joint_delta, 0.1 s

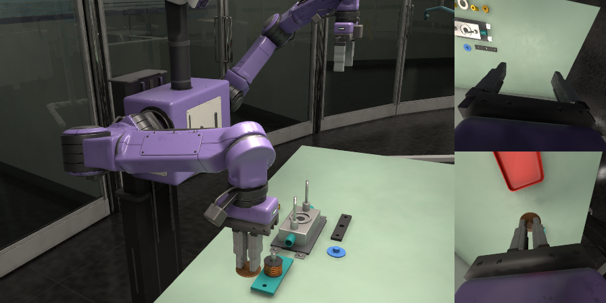R joints 131 70 56 82 -37 -119 -43, 505 -486 160, 0 1 -100, -100 -4 0, 15. L joints 153 35 54 76 9 -139 86, 475 241 393, 0 0 -100, 0 100 0, 94. Torso joints 684. Base. Camera 793 -1079 609, -45 82 -35, 88 47 -3

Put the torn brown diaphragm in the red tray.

R429500518372452545352496 L500498499497502498500500 T499 B500500500
